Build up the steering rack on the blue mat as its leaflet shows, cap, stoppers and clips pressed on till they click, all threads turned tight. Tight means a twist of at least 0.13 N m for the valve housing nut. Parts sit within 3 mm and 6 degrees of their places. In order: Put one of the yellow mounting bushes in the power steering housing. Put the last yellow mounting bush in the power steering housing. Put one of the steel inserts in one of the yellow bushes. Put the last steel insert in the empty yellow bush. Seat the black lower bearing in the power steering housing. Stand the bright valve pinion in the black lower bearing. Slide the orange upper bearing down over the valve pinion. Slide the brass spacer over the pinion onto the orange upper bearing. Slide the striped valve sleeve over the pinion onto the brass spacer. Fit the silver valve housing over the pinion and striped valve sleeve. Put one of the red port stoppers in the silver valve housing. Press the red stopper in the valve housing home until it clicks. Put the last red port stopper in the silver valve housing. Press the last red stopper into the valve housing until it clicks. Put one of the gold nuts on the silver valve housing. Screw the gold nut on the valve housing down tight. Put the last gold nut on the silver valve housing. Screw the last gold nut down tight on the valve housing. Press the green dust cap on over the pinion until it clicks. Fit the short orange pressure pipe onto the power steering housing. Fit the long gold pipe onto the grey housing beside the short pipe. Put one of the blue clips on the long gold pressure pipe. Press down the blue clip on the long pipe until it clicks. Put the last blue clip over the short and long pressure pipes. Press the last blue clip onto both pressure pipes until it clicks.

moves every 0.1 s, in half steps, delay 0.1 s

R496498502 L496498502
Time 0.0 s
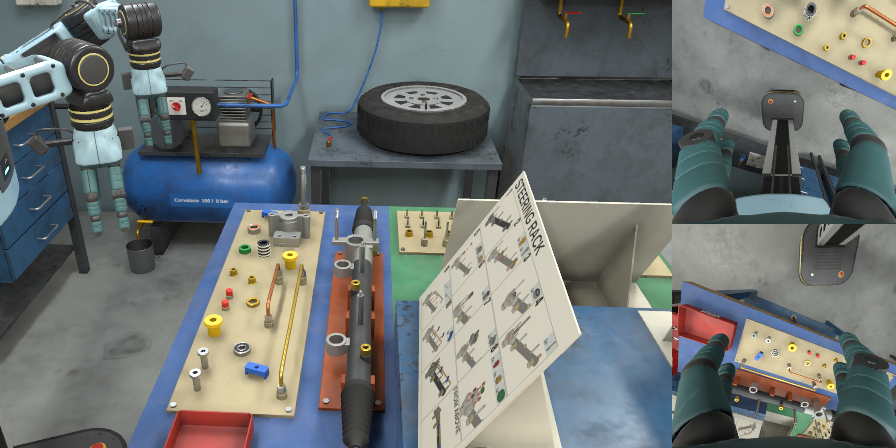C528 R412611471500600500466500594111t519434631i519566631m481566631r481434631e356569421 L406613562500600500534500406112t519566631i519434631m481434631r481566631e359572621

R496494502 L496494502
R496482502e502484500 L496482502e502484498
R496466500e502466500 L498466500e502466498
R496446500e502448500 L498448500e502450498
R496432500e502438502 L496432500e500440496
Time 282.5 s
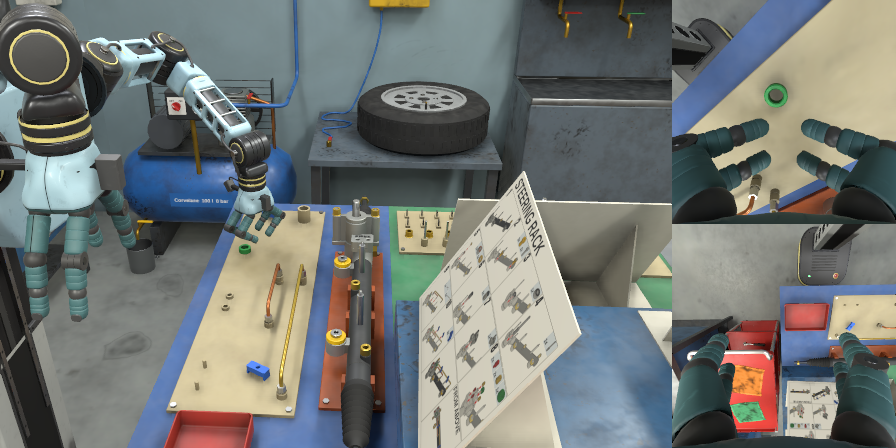C528 R438586386500600500505500600111t519434631i519566631m481566631r481434631e367544361 L455679562501600500566499575027t519522608i519479608m481480609r481520609e402587604

hold
Lt500501501
hold
hold
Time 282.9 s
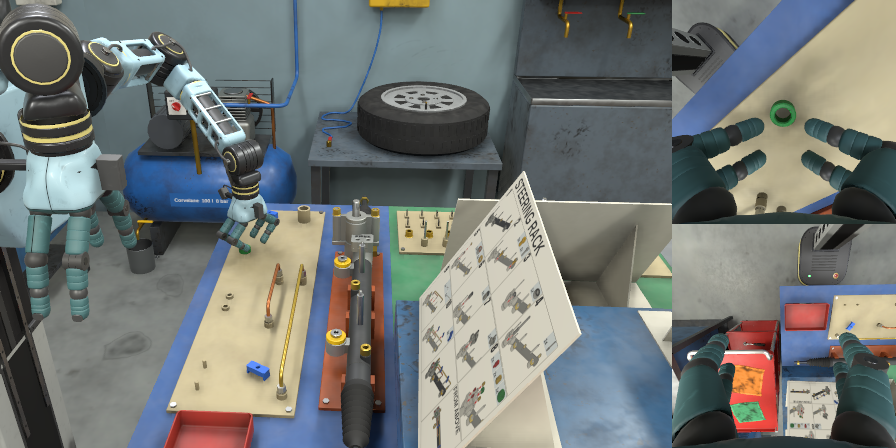C528 R439586386500600500505500600111t519434631i519566631m481566631r481434631e367544361 L451684563500600500568500573034t519525610i519475610m481475610r481525610e402587604

Li500499500
hold
hold
L500502500
L500502500
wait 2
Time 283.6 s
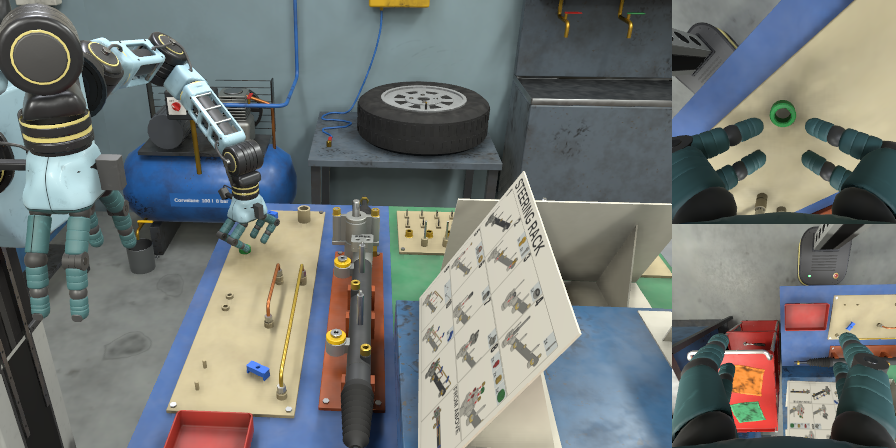C528 R438586386500600500505500600111t519434631i519566631m481566631r481434631e367544361 L451684563500600500568499573036t519526610i519474610m481475610r481525610e402587604

hold
L498508499
L497516497500500503500
L497520497
L496520499
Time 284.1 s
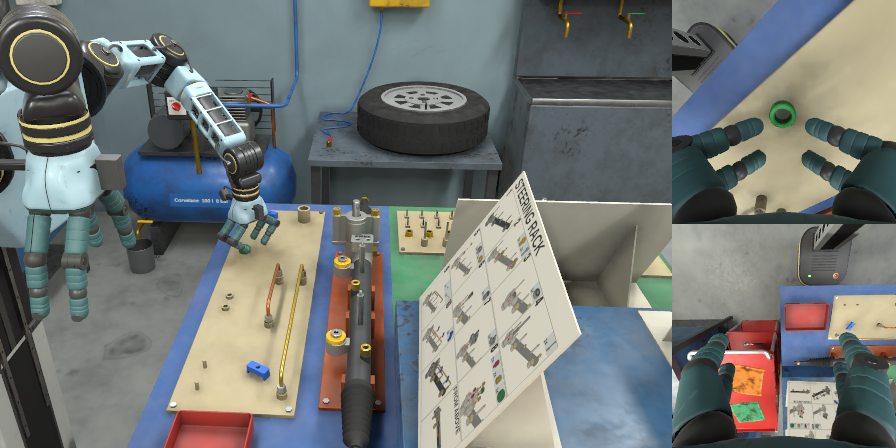C528 R438586386500600500505500600111t519434631i519566631m481566631r481434631e367544361 L451685563500600500568500573036t519526610i519474610m481475610r481525610e403588604

L496514499
hold
hold
hold
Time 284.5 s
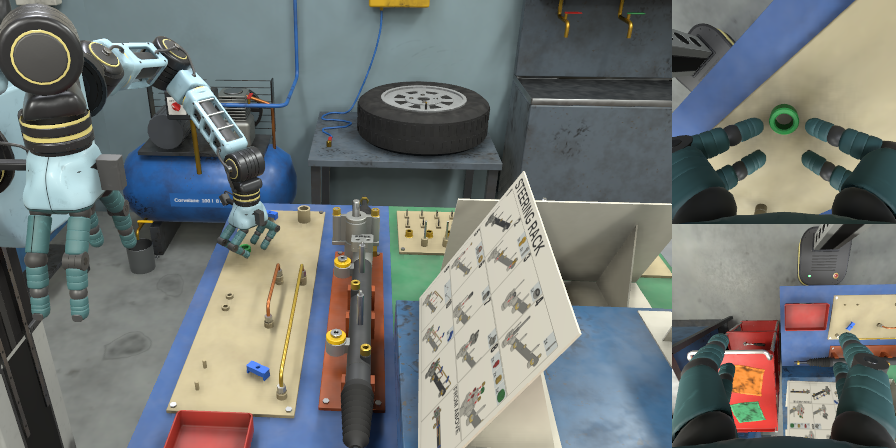C528 R439586386500600500505500600111t519434631i519566631m481566631r481434631e367544361 L451688563499600500568500573036t519526610i519474610m481475610r481525610e404589604

hold
Lt500489498i500511499m500511499r500489499
L500502500
Lt500491499m500512499r500488499
Lt500495500i500506500m500505500r500495500
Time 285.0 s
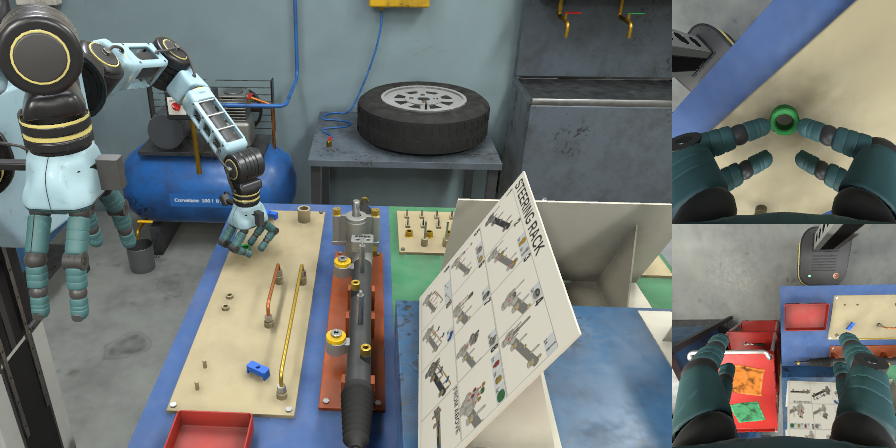C528 R438586386500600500505500600111t519434631i519566631m481566631r481434631e367544361 L451688563499600500568500573019t519517609i519482609m481483609r481517609e404589604

L497500500t500501500i500500499m500505500r500495500
Lt500497498i500505497m500503498r500497498
hold
Lt500496498m500502498r500498498
Li500505498
hold
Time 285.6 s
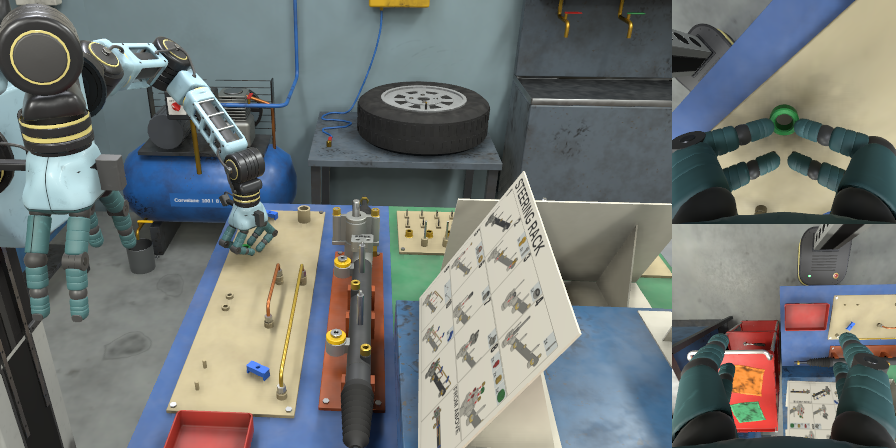C528 R438586386500600500505500600111t519434631i519566631m481566631r481434631e367544361 L451688563499600500568500573017t519516609i519484609m481489608r481511608e404590603

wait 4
L497498500
L500494500
L503476500
L512452497498502499500
L532428489498506499500t500496498i500506496m500501499r500499499
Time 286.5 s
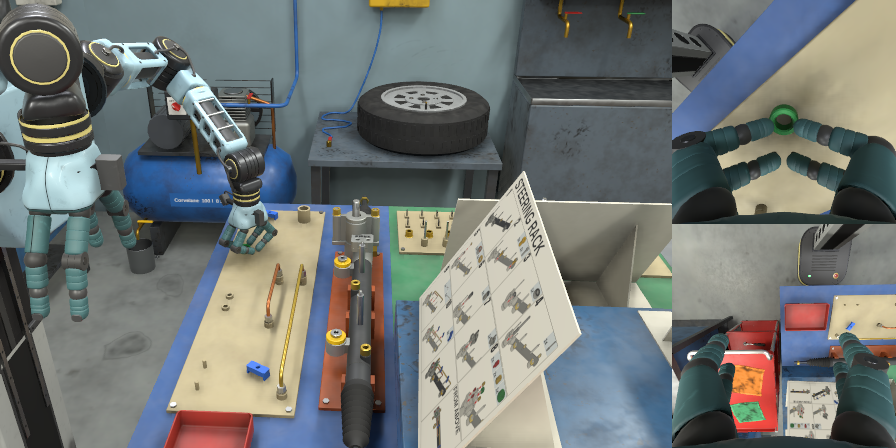C528 R438586386500600500505500600111t519434631i519566631m481566631r481434631e367544361 L451688563499600500568500573016t519516609i519484609m481490607r481510607e404589604

L552410483500510500500i500507496m500502499r500498499
L572404478500512500500t500495498i500508496
L585402474500516500500t500495497i500509495m500503498r500497498e546496488
L595406471500516500500e559502481
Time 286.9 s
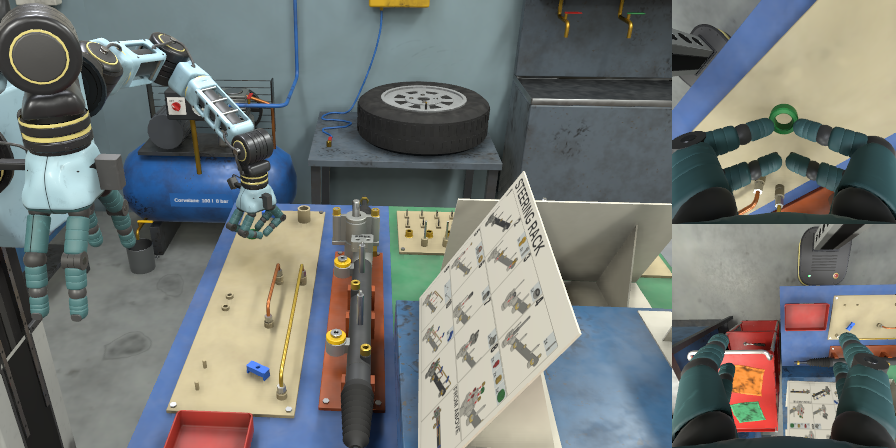C528 R438586386500600500505500600111t519434631i519566631m481566631r481434631e367544361 L458675561500600500571500570016t519515609i519484610m481491606r481509606e404587604

L601410471500518500500t500493496i500511493m500503498r500497498
L603416467500518500500
L606420467500520500500
L607424466501520498500t500492496i500513492m500503499r500497499
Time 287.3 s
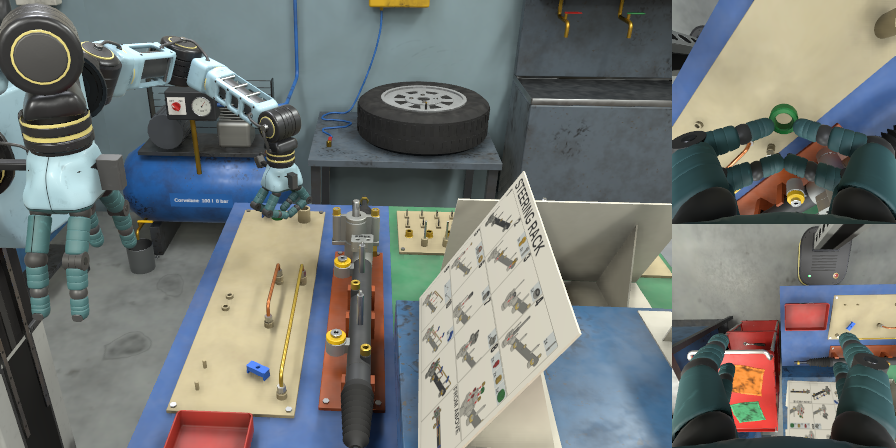C528 R439586386500600500505500600111t519434631i519566631m481566631r481434631e367545361 L473661557499600500577501564016t519515609i519484610m481493605r481507605e414588600

L609428467501520498500
L612434466500520497500t500491495i500514491m500504498r500496498
L614440466501520498500t500491494i500515490m500504497r500496497
L616448465501520498500
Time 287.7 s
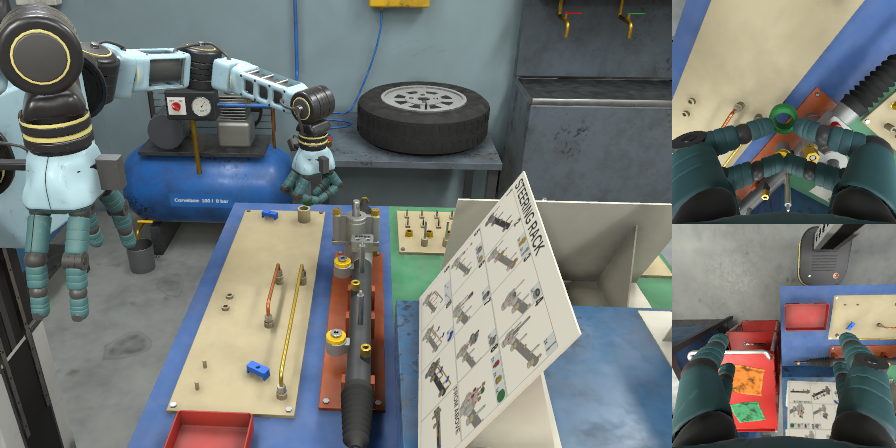C528 R438586386500600500505500600111t519434631i519566631m481566631r481434631e367545361 L491650552499600500584501555016t519515609i519483610m481494605r481506605e427589593

L610460465501520498500t500491493i500516488m500504496r500496496
L589482472500518497500
L565502480500512497500
L537512489
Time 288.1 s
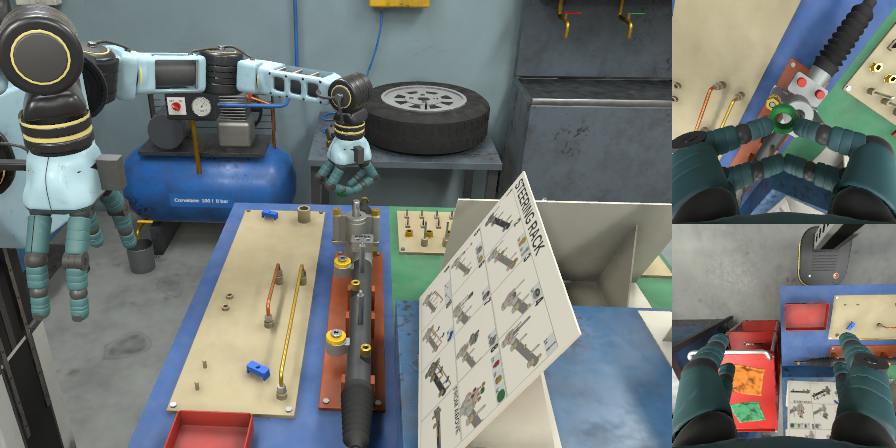C528 R439586385500600500505500600111t519434631i519566631m481566631r481434631e367545361 L508644546499600500589501546016t519515609i519483610m481494604r481506604e440588580

hold
hold
Lt500493496i500512491m500501500r500499500
Lt500496498i500509494m500498502r500502502
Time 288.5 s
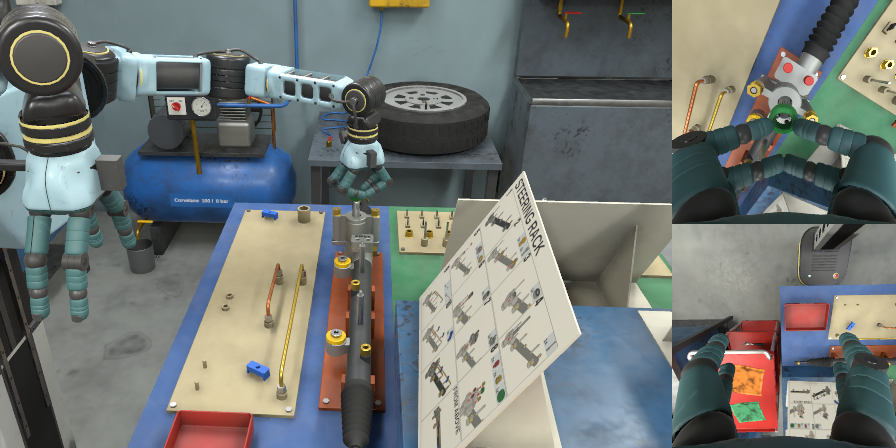C528 R438586385500600500505500600111t519434631i519566631m481566631r481434631e367545361 L513645545499600500590501543016t519515609i519483610m481494604r481506604e443589576

hold
hold
L499500502t500495497
L497502503
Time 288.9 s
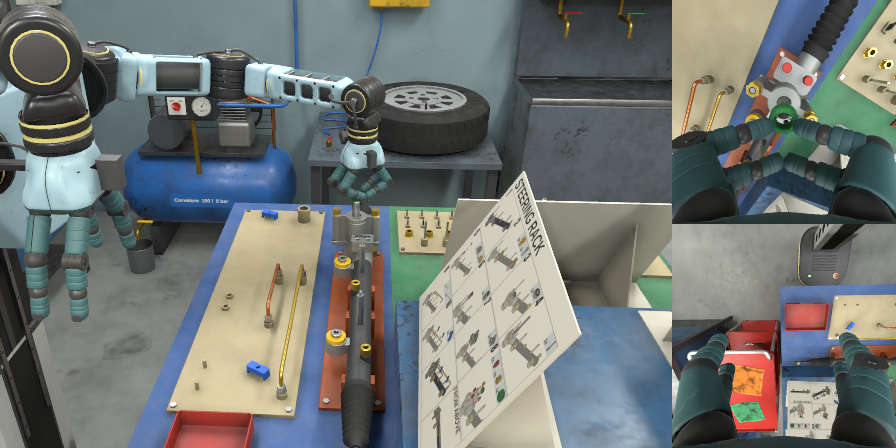C528 R438586385500600500505500600111t519434631i519566631m481566631r481434631e367545361 L513645545500600500590500543016t519515609i519484610m481492606r481508606e443589576

L497506503
L497514503
L499518502
L499522502500502500500
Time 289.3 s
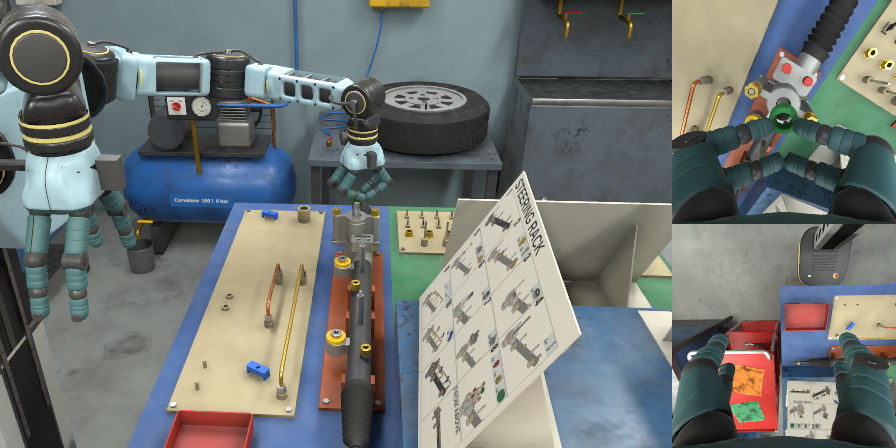C528 R438586385500600500505500600111t519434631i519566631m481566631r481434631e367545361 L513646545500600500590500543016t519515609i519484610m481492606r481508606e443589576

L497522500
L497522500
L497522500
L497522500
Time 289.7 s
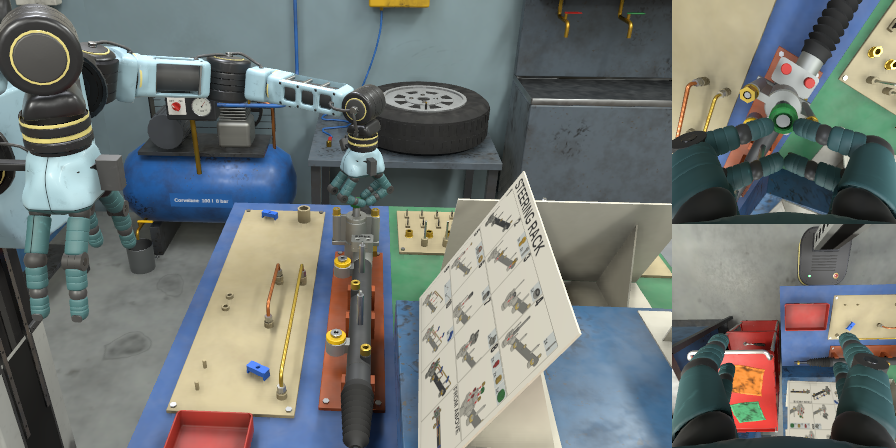C528 R438586385500600500505500600111t519434631i519566631m481566631r481434631e367545361 L513650545500600500591500543016t519515609i519484610m481492606r481508606e443590575

L497522500
L499522502
L499522502
L499522502
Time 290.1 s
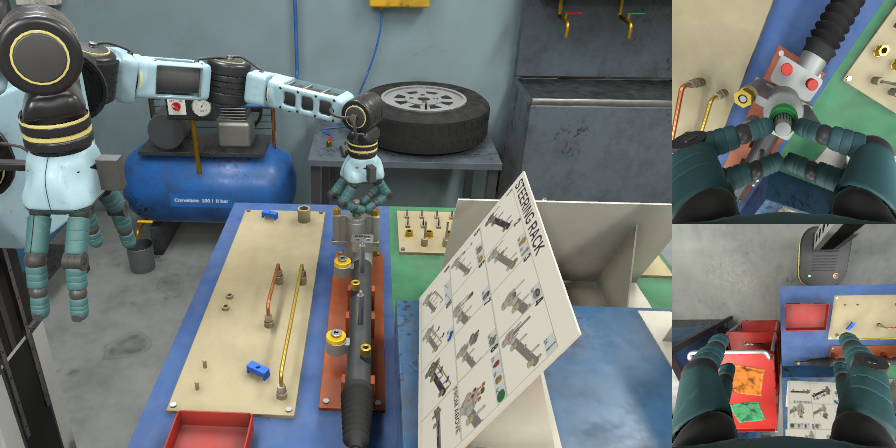C528 R438586385500600500505500600111t519434631i519566631m481566631r481434631e367545361 L513653545500600500591500542016t519515609i519484610m481492606r481508606e443592575

L497520500
L499524502t500496499i500510494m500502499r500498499
Li500512493m500503498r500497498
Lt500494498m500504497r500496497
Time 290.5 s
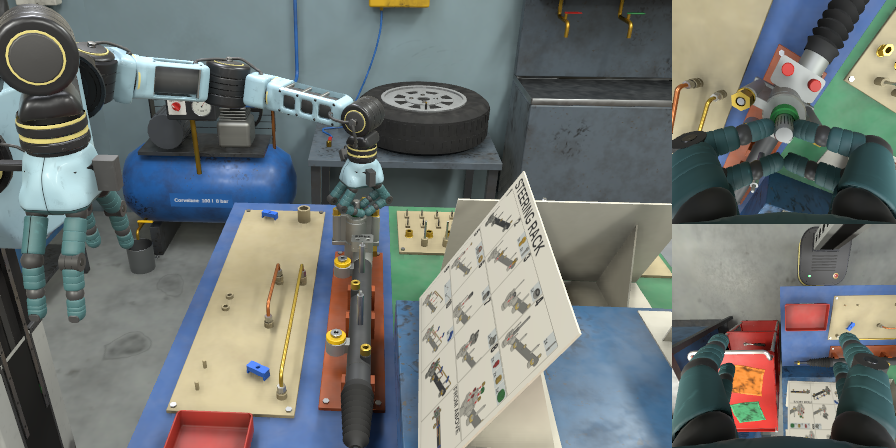C528 R438586385500600500505500600111t519434631i519566631m481566631r481434631e367545361 L513655545500600501591500542013t519513607i519485609m481492606r481508606e444592574

L500510503t500494498i500513493m500505497r500495497
L500500503t500493497i500514491m500505496r500495496
L500496503i500515491m500505496r500495496
L500492503
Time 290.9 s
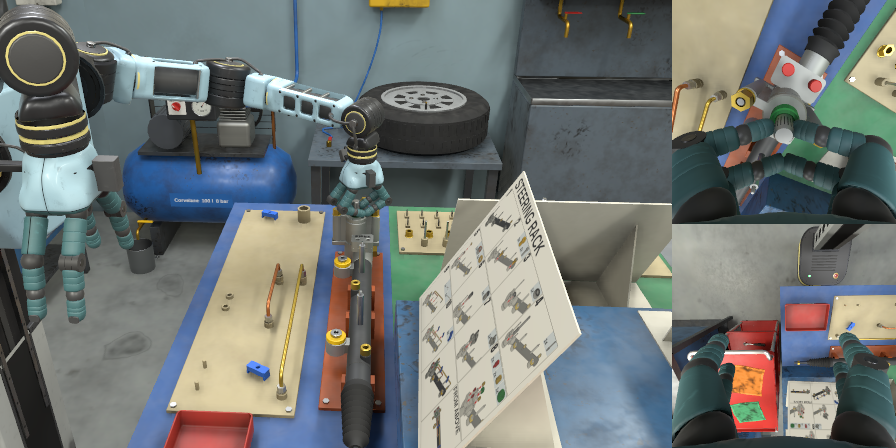C528 R438586385500600500505500600111t519434631i519566631m481566631r481434631e367545361 L513655545499600501591500542012t519513607i519484609m481494605r481506605e444593574

L500492503
hold
hold
L499494502
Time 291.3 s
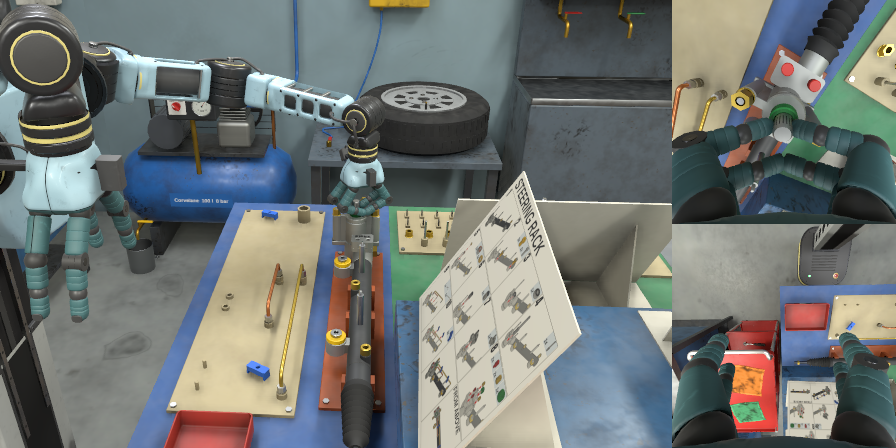C528 R438586385500600500505500600111t519434631i519566631m481566631r481434631e367545361 L513655545499600500591501542012t519512607i519484610m481494605r481506605e443592575

hold
hold
L497498500500500500500i500515489m500504498r500496498
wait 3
L499496502t500495497i500513491m500503497r500497497
L500494503t500498499i500506497m500501499r500499499
L500488503t500501500i500499500m500499500r500501500
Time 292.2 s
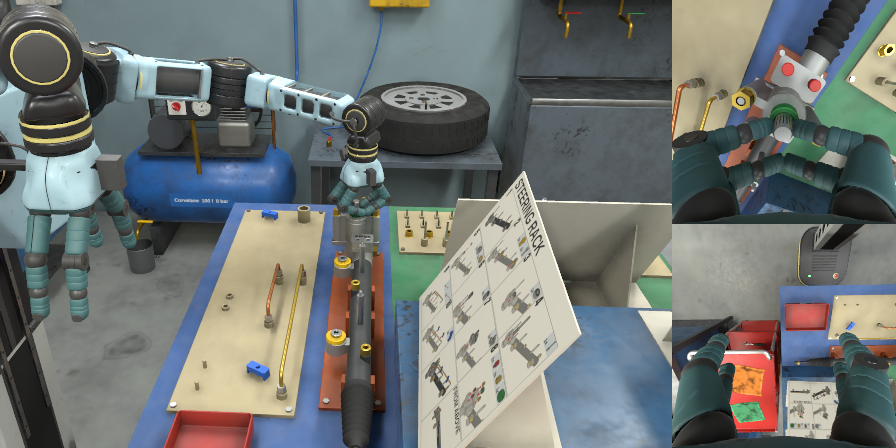C528 R438586385500600500505500600111t519434631i519566631m481566631r481434631e367545361 L513655545499600500591501542012t519512608i519484611m481494605r481506605e443592575

L500482503t500503500i500497500m500497500r500503500
L499482504t500505500i500495499m500495500r500505500
Lt500506500i500495498m500491501r500509501
Lt500503501i500497499m500491503r500509503
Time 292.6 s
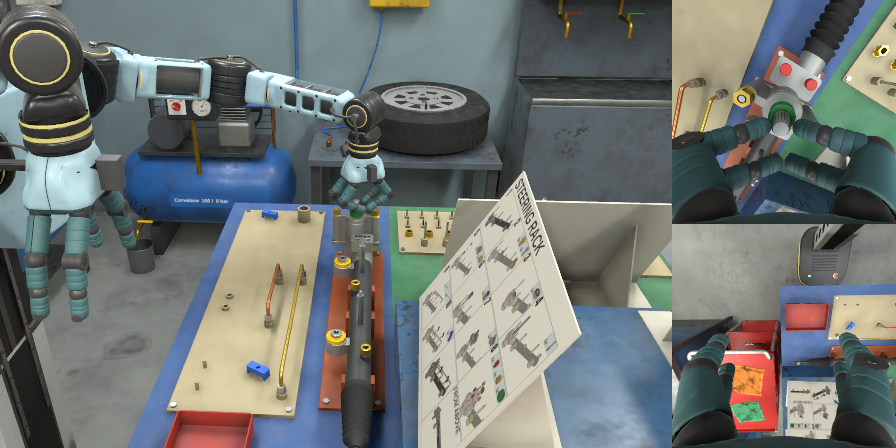C528 R438586385500600500505500600111t519434631i519566631m481566631r481434631e367545361 L514653545499600500591501543018t519515608i519481611m481491606r481509606e443591575

L497498500i500501499
Lt500500501m500496502r500504502
Li500503499
hold
Lm500499501r500501501
hold
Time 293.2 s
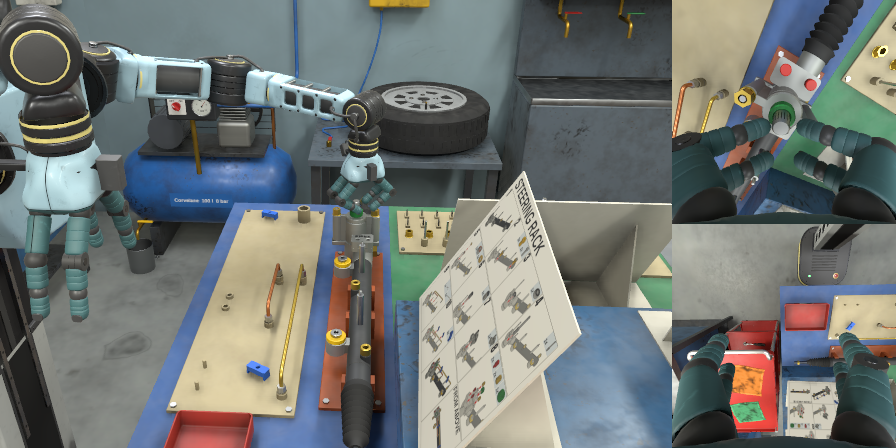C528 R438586385500600500505500600111t519434631i519566631m481566631r481434631e367545361 L514652545499600500591501542021t519518609i519481609m481482609r481518609e443591575

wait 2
Lt500502503i500498503m500498503r500502503
Lt500512513i500489513m500488513r500512513
Lt500527520i500471521m500471521r500529521
Lt500538518i500460519m500459519r500540519
Lt500535510i500464511m500464511r500536511
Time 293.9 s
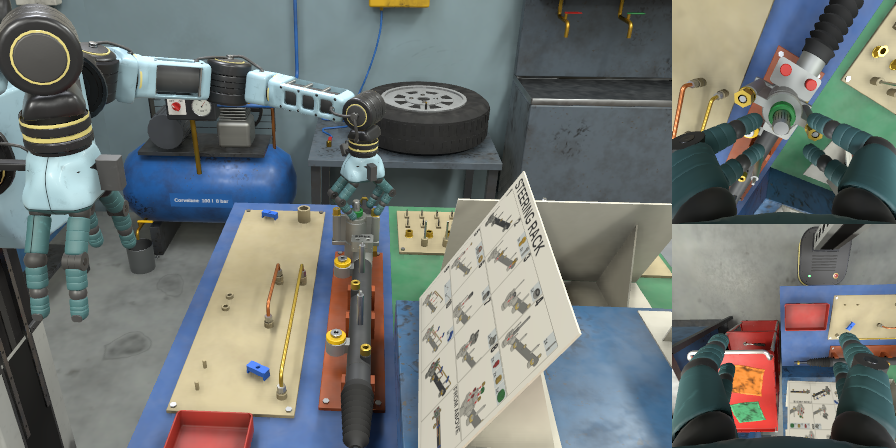C528 R438586385500600500505500600111t519434631i519566631m481566631r481434631e367545361 L514652545499600500591501542055t519536626i519465625m481465625r481535625e443591575

Lt500522502i500478503m500478503r500522503
Lt500510499i500488499m500489499r500512499
Li500495499m500495499r500505499
hold
